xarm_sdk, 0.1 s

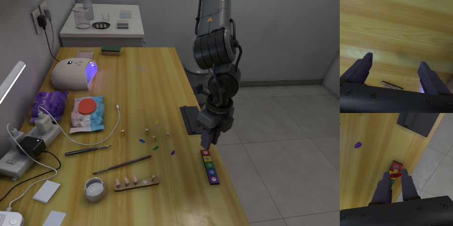R 292 -235 58, 0 0 -100, -84 -54 0, 23. L 434 167 116, 12 0 -99, 0 100 0, 94. Base. Camera 512 207 540, -16 -76 -63, -99 16 7
right.set_servo_cartesian([291.6, -235.4, 58.0, 179.9, 0.0, -57.1])
right.set_gripper_position(208)
left.set_servo_cartesian([434.2, 167.0, 115.8, 179.9, 6.8, 180.0])
left.set_gripper_position(850)
base.move(0.0, 0.0, 0.0)

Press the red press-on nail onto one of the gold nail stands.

right.set_servo_cartesian([291.8, -235.3, 57.9, 179.9, 0.0, -57.2])
right.set_gripper_position(156)
left.set_servo_cartesian([434.2, 167.3, 115.8, 179.9, 6.8, 180.0])
base.move(0.0, -0.2, 0.0)
